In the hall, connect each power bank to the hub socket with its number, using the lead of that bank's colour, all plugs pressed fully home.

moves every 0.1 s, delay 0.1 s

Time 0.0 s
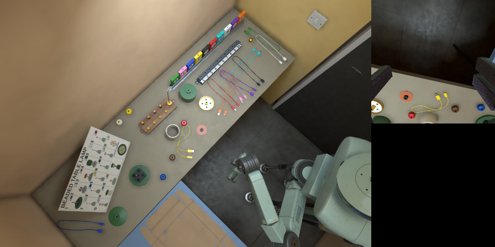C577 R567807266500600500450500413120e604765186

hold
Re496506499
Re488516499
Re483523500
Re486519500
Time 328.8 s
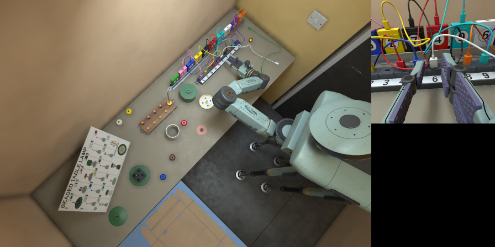C577 R574837431431531566571512569027e550775348

R520495491483503494500e499493493
R520497492483503495500e496504496
R521500493483504494500e498503499
R522501494483505493500
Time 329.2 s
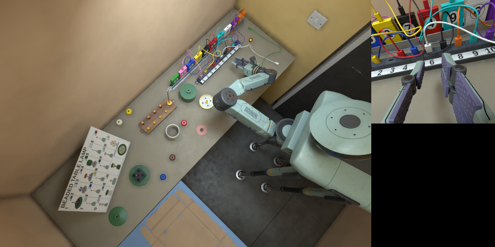C577 R583836428438553558576523560027e549774346

R522501494484505494500
R523501494483505494500
R523502495483505493500
R523502495484506493500
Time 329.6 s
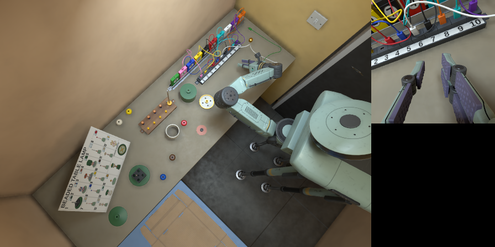C577 R592836425447570548582529549027e551772347

R522502495485506493500
R523502495484507492500
R523503495485507491500
R522503496486507491500
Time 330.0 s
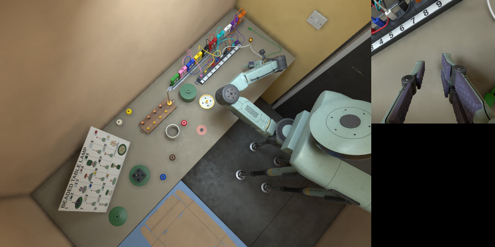C577 R603837423462587532591528532027e553774352

R523503495485508491500
R523502495486508491500
R523503495486508491500e505507511
R523503495486508490500e507500510
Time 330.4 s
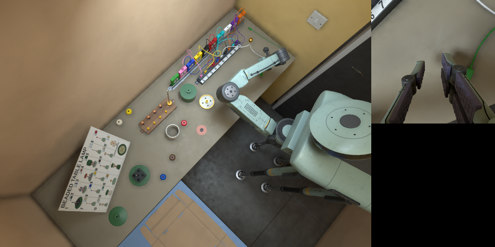C577 R614838420478596516597520514027e555778357

R523502496487508490500e506503510
R522501496488508490500
R522502495488508489500
R518502496490507491500
